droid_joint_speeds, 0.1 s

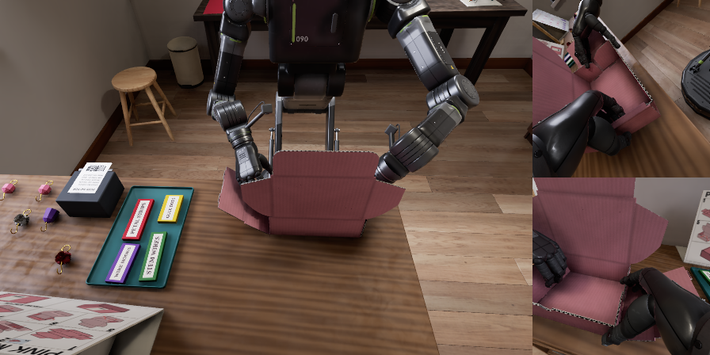R joints 13 18 -13 116 30 -66 36, 485 -112 838, 14 55 -82, 99 -6 13, 96, tips 15 -10 124, 23 101 126, 2 106 125, -12 98 121, -28 97 106. L joints 59 27 -54 78 80 -80 -52, 512 102 815, 0 11 -99, -1 99 11, 23, tips 16 -29 123, 21 -67 125, 4 -68 125, -12 -68 121, -28 -70 109. Torso joints 266. Base. Camera 1008 -70 1454, -67 -8 -74, -7 100 -4

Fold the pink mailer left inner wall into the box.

[0.00, 0.00, 0.00, 0.00, 0.00, 0.00, 0.00, 0.01, 0.000, 0.000, 0.000, 0.000, 0.000, 0.000, 0.000, 0.000, 0.000, 0.000, 0.000, 0.000, 0.000, 0.000, 0.000, -0.02, 0.04, 0.01, 0.02, 0.01, 0.00, -0.03, 0.94, 0.002, -0.032, -0.017, 0.008, 0.025, -0.008, 0.000, 0.026, -0.009, 0.000, 0.017, -0.001, 0.000, 0.000, 0.000, 0.000, 0.000, 0.000, 0.00]
